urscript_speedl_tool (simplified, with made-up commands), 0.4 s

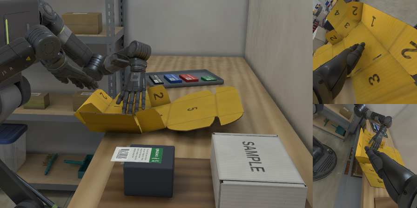R -256 354 1065, 1 100 1, 37 -2 93, 29, tips 56 104 74, 26 142 99, 4 154 102, -18 145 98, -40 123 85. L -87 482 1391, 3 100 9, 14 -9 99, 30, tips 55 -104 74, 27 -144 97, 4 -153 102, -18 -145 97, -40 -123 85. Base. Camera 1302, 0 32 95, 100 -1 0

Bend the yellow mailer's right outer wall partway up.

right: speedl(in_tool([-0.211, 0.164, 0.076, 0.39, -0.04, -0.56]), a=5)
right: rq_move(178)
right: set_thumb([0.000, 0.000, 0.000])
right: set_index([0.000, 0.000, 0.000])
right: set_middle([0.000, 0.000, 0.000])
right: set_ring([0.000, 0.000, 0.000])
right: set_little([0.000, 0.000, 0.000])
left: speedl(in_tool([-0.003, 0.002, 0.002, 0.00, 0.00, 0.00]), a=5)
left: rq_move(216)
left: set_thumb([0.000, 0.000, 0.000])
left: set_index([0.000, 0.000, 0.000])
left: set_middle([0.000, 0.000, 0.000])
left: set_ring([0.000, 0.000, 0.000])
left: set_little([0.000, 0.000, 0.000])
set_base([0.000, 0.000, 0.000])
